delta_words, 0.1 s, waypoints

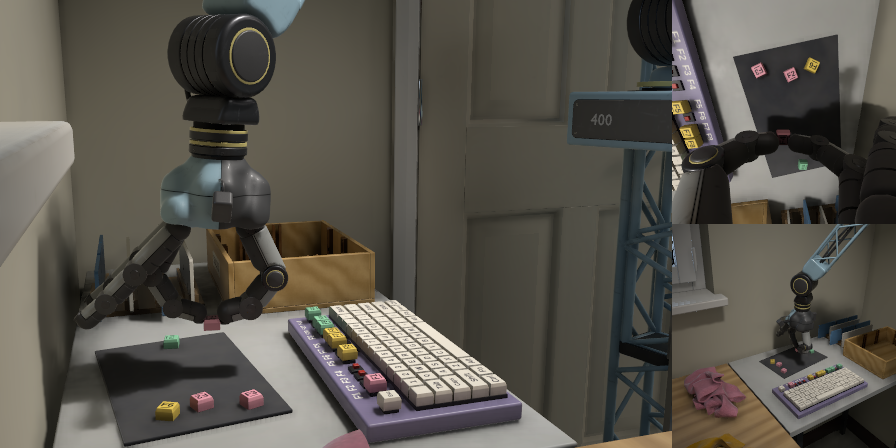R -136 237 717, -7 100 -1, -98 -8 -17, 10, tips 0 -18 158, 30 122 159, 0 15 160, -30 123 158. Base. Camera 306, 0 18 98, 100 0 0

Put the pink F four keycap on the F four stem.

R right 8 down 1 near 2 ccw 11 close 10t500505497i500503497m500491496r500503497 B500500500
